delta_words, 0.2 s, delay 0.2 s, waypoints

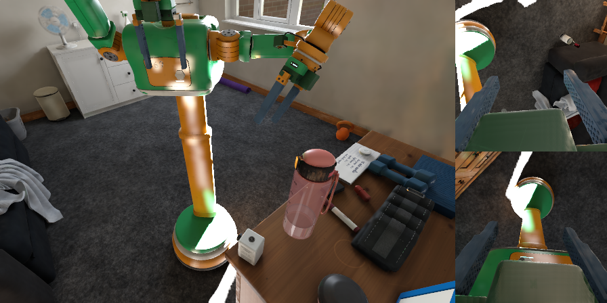R -160 177 581, 0 100 0, -100 0 8, 80. L 91 274 467, -48 87 -12, -58 -42 -70, 80. Camera 585, -1 63 78, 100 2 0

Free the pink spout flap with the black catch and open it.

R away 1 tipaway 0 L right 7 down 25 near 46 tipaway 5 ccw 7 tipright 15
